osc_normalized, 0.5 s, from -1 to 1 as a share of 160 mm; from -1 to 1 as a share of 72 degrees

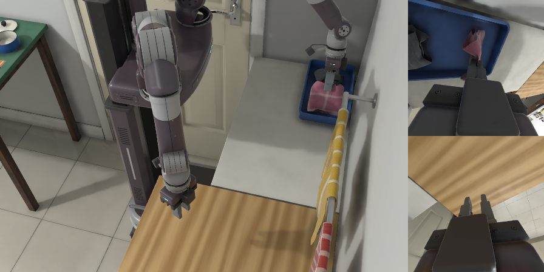R 212 -501 952, 0 -1 -100, -41 -91 0, 24. L 565 157 899, 0 -29 -96, -1 -96 29, 3. Base. Camera 504 -1157 2070, -20 63 -75, 96 26 -4

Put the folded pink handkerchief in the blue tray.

[0.000, 0.000, 0.000, 0.000, 0.000, 0.000, 0.49, 0.001, 0.312, -0.297, -0.066, -0.003, -0.002, 1.00, 0.000, 0.000, 0.000]
